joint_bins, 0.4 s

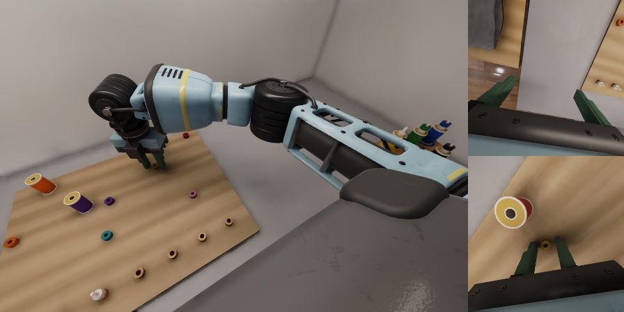R joints 115 5 -83 67 -99 93 -86, 581 7 25, 0 0 -100, -54 -84 0, 34. L joints 64 109 -20 115 -70 94 -163, 352 507 181, 0 0 -100, 0 -100 0, 110. Torso joints 326. Base. Head -30 50. Camera 207 -38 422, 56 -32 -77, -50 -87 0

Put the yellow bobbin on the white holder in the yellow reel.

128 128 128 127 128 128 128 0 128 128 128 128 128 128 128 255 128 128 128 128 128 128
